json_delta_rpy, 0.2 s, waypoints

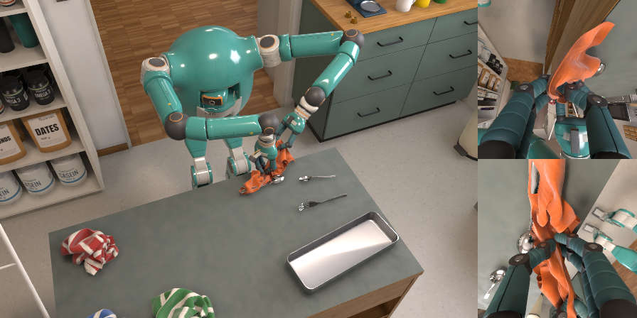R 516 58 888, 0 -1 -100, -87 -50 0, 0, tips 0 -8 147, 12 4 146, -12 5 147. L 452 126 925, 20 -69 -70, 96 27 1, 0, tips 0 7 145, 12 -1 147, -12 -1 147. Base. Camera 1437 -341 2101, -62 20 -76, 32 95 -1

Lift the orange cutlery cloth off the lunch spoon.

{"right": {"position": {"x": -7.9, "y": 14.5, "z": 5.3}, "rotation": {"roll": 1.1, "pitch": 1.0, "yaw": -1.4}, "thumb": {"thumb_x": 0.0, "thumb_y": 36.3, "thumb_z": -25.8}, "index": {"index_x": 0.0, "index_y": -26.8, "index_z": -16.8}, "middle": {"middle_x": 0.0, "middle_y": -24.9, "middle_z": -15.4}}, "left": {"position": {"x": 3.2, "y": 17.8, "z": 1.2}, "rotation": {"roll": 0.7, "pitch": 0.9, "yaw": -0.5}, "thumb": {"thumb_x": 0.0, "thumb_y": -30.5, "thumb_z": -20.8}, "index": {"index_x": 0.0, "index_y": 25.5, "index_z": -16.9}, "middle": {"middle_x": 0.0, "middle_y": 26.7, "middle_z": -18.1}}, "base": {"forward": -0.2, "left": 0.1, "turn_left": 0.0}}
